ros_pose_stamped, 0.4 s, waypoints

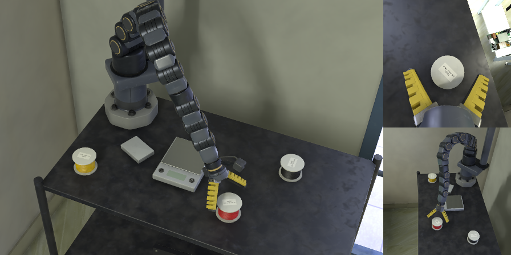R 477 115 58, 52 22 -82, 40 -92 0, 83. Camera 1449 -422 1368, -66 29 -69, 38 93 2
pose: {position: {x: 0.4768, y: 0.1148, z: 0.0580}, orientation: {x: -0.935, y: -0.193, z: -0.292, w: 0.058}}
gripper: {position: 0.0833}

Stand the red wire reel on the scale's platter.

pose: {position: {x: 0.4829, y: 0.1163, z: 0.0442}, orientation: {x: -0.934, y: -0.193, z: -0.294, w: 0.058}}
gripper: {position: 0.0780}
